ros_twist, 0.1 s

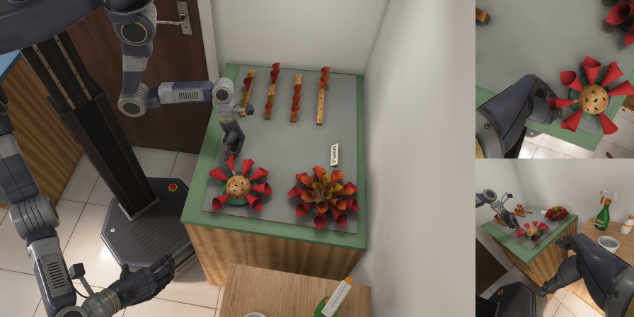R 500 -124 174, -55 42 -72, 52 85 10, 96, tips 15 -12 123, 21 106 124, 4 106 125, -13 107 122, -28 104 102. L 326 292 60, 37 -71 -59, -5 -65 76, 9, tips 15 -30 124, 15 -63 125, 7 -45 63, -10 -43 56, -22 -42 51. Base. Camera 899 -103 1066, -45 34 -83, 65 76 -5

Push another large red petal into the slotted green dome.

right_twist: {linear: {x: 0.000, y: 0.000, z: 0.000}, angular: {x: 0.00, y: 0.00, z: 0.00}}
right_gripper: {position: 0.096}
right_thumb: {thumb_x: 0.000, thumb_y: 0.000, thumb_z: 0.000}
right_index: {index_x: 0.000, index_y: 0.000, index_z: 0.000}
right_middle: {middle_x: 0.000, middle_y: 0.000, middle_z: 0.000}
right_ring: {ring_x: 0.000, ring_y: 0.000, ring_z: 0.000}
right_little: {little_x: 0.000, little_y: 0.000, little_z: 0.000}
left_twist: {linear: {x: 0.007, y: -0.001, z: -0.005}, angular: {x: 0.00, y: 0.00, z: 0.00}}
left_gripper: {position: 0.000}
left_thumb: {thumb_x: 0.000, thumb_y: 0.000, thumb_z: 0.000}
left_index: {index_x: 0.000, index_y: 0.000, index_z: 0.000}
left_middle: {middle_x: 0.000, middle_y: 0.000, middle_z: 0.000}
left_ring: {ring_x: 0.000, ring_y: 0.000, ring_z: 0.000}
left_little: {little_x: 0.000, little_y: 0.000, little_z: 0.000}
cmd_vel: {linear: {x: 0.000, y: 0.000}, angular: {z: 0.00}}
